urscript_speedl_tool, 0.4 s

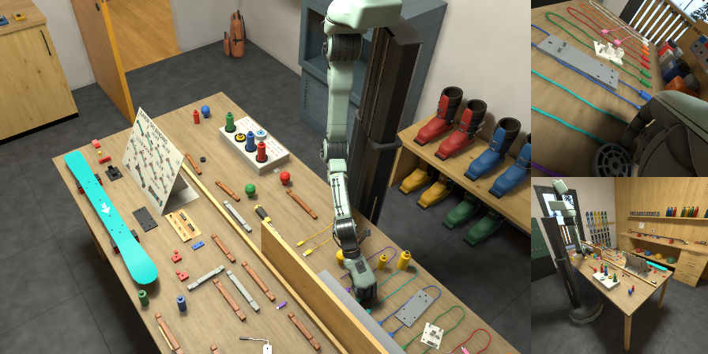R 355 1465 867, 0 100 -1, 44 -1 -90, 40, tips 19 15 141, 19 97 142, 8 52 90, -14 49 80. Base. Camera 2298, 0 71 71, 100 0 0

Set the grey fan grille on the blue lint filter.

speedl(in_tool([0.000, 0.000, 0.006, 0.00, 0.00, 0.00]), a=5)
rq_move(181)
set_thumb([0.006, 0.013, -0.021])
set_index([0.005, -0.012, -0.020])
set_middle([0.000, 0.000, 0.000])
set_ring([0.000, 0.000, 0.000])
set_base([0.000, 0.000, 0.000])
